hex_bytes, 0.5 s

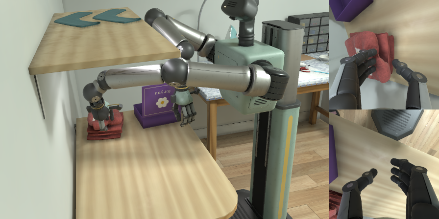R 45 652 1315, -1 100 0, 63 1 -78, 30, tips 0 -25 145, 23 23 147, 0 23 146, -23 22 147. L -298 653 1325, 3 84 54, -4 54 -84, 36, tips 0 28 145, 23 -25 147, 0 -26 146, -23 -26 146. Base. Camera 750, -2 41 91, 100 5 0

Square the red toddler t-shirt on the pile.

800800800800800800C198008008008008008008008008008008008008717D96DA84A77F73EB74800800800800800800800800800800800800800800800
